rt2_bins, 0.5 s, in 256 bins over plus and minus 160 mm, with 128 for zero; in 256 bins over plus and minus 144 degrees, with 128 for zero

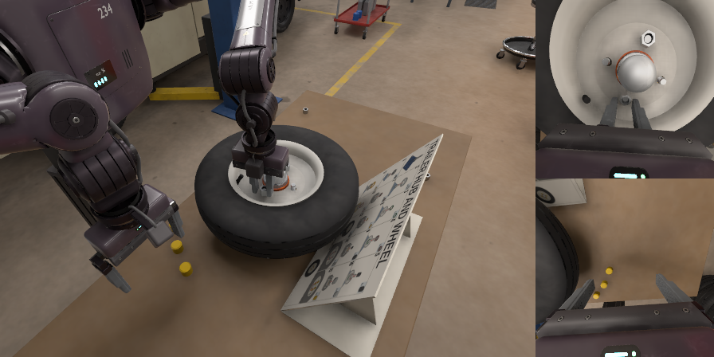R 338 -261 221, -1 1 -100, -25 -97 -1, 110. L 443 -5 158, 0 0 -100, 100 -1 0, 25. Base. Camera 624 -442 664, -25 66 -71, 95 32 -4

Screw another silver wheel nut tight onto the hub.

0 128 128 128 128 128 128 0 132 130 128 128 128 166 234 128 128 128
